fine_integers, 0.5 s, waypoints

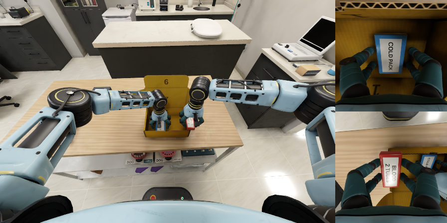R 441 -114 129, 0 1 -100, 0 100 1, 36, tips 19 -27 130, 19 26 131, -19 26 131, -19 -27 131. L 495 42 20, -1 0 -100, -1 100 0, 70, tips 19 43 131, 19 -43 131, -19 -43 131, -19 43 131. Base. Head 0 52. Camera 130 -1 621, 61 0 -79, 0 -100 0
44138,-11394,12867,-69,-31411,-173,3610,1892,-2665,13036,1857,2564,13056,-1857,2561,13077,-1857,-2672,13058,49486,4234,1982,205,-31357,-2,7003,1867,4325,13120,1857,-4297,13102,-1857,-4338,13100,-1857,4296,13112,0,0,0,-16,9093

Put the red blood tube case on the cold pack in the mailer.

44947,-8964,12809,-67,-31414,-163,2146,1888,-1319,12651,1857,297,12194,-1857,351,12303,-1857,-396,12334,48404,7271,12354,209,-31353,10,5321,1866,3512,13123,1857,-3501,13105,-1857,-3534,13103,-1857,3515,13116,0,5,0,-16,9091
